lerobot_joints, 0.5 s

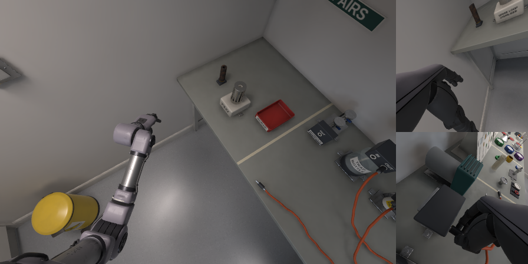R joints 10 50 74 33 -95 125, 393 -673 121, 31 19 -93, -66 -66 -36, 8, tips 14 34 124, 21 59 126, 5 56 125, -12 43 56, -28 40 51. L joints 2 5 98 4 -62 1, 491 299 43, 0 0 -100, -100 0 0, 96, tips 15 12 123, 26 -105 124, 5 -106 125, -16 -106 122, -40 -102 103. Torso joints 538. Base. Camera 215 15 826, 38 10 -92, 24 -97 0
{"right_j1.pos": 10.1, "right_j2.pos": 49.6, "right_j3.pos": 73.9, "right_j4.pos": 32.6, "right_j5.pos": -94.7, "right_j6.pos": 124.9, "right_grip.pos": 8, "right_thumb_x.pos": 14.5, "right_thumb_y.pos": 34.5, "right_thumb_z.pos": 124.1, "right_index_x.pos": 21.4, "right_index_y.pos": 58.8, "right_index_z.pos": 126.3, "right_middle_x.pos": 5.0, "right_middle_y.pos": 56.0, "right_middle_z.pos": 125.3, "right_ring_x.pos": -11.7, "right_ring_y.pos": 42.5, "right_ring_z.pos": 55.9, "right_little_x.pos": -27.7, "right_little_y.pos": 40.0, "right_little_z.pos": 51.0, "left_j1.pos": 1.6, "left_j2.pos": 4.6, "left_j3.pos": 97.8, "left_j4.pos": 4.3, "left_j5.pos": -62.4, "left_j6.pos": 0.7, "left_grip.pos": 100, "left_thumb_x.pos": 15.0, "left_thumb_y.pos": 12.0, "left_thumb_z.pos": 123.1, "left_index_x.pos": 25.9, "left_index_y.pos": -105.4, "left_index_z.pos": 124.4, "left_middle_x.pos": 5.0, "left_middle_y.pos": -106.2, "left_middle_z.pos": 125.3, "left_ring_x.pos": -16.1, "left_ring_y.pos": -106.3, "left_ring_z.pos": 121.7, "left_little_x.pos": -39.7, "left_little_y.pos": -102.0, "left_little_z.pos": 103.2, "t1.pos": 537.9, "forward.pos": 0.0, "left.pos": 0.0, "turn_left.pos": 0.0}

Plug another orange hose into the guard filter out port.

{"right_j1.pos": 15.9, "right_j2.pos": 46.1, "right_j3.pos": 69.6, "right_j4.pos": 24.2, "right_j5.pos": -95.9, "right_j6.pos": 121.7, "right_grip.pos": 0, "right_thumb_x.pos": 18.8, "right_thumb_y.pos": 63.5, "right_thumb_z.pos": 111.7, "right_index_x.pos": 19.4, "right_index_y.pos": 40.5, "right_index_z.pos": 118.9, "right_middle_x.pos": 5.0, "right_middle_y.pos": 41.8, "right_middle_z.pos": 118.0, "right_ring_x.pos": -11.6, "right_ring_y.pos": 42.6, "right_ring_z.pos": 55.8, "right_little_x.pos": -27.3, "right_little_y.pos": 39.2, "right_little_z.pos": 51.7, "left_j1.pos": 1.5, "left_j2.pos": 4.5, "left_j3.pos": 97.9, "left_j4.pos": 4.1, "left_j5.pos": -62.4, "left_j6.pos": 0.7, "left_grip.pos": 100, "left_thumb_x.pos": 15.0, "left_thumb_y.pos": 11.9, "left_thumb_z.pos": 123.1, "left_index_x.pos": 25.9, "left_index_y.pos": -105.4, "left_index_z.pos": 124.4, "left_middle_x.pos": 5.0, "left_middle_y.pos": -106.2, "left_middle_z.pos": 125.3, "left_ring_x.pos": -16.1, "left_ring_y.pos": -106.3, "left_ring_z.pos": 121.7, "left_little_x.pos": -39.7, "left_little_y.pos": -102.0, "left_little_z.pos": 103.2, "t1.pos": 538.0, "forward.pos": 0.1, "left.pos": -0.1, "turn_left.pos": 0.0}
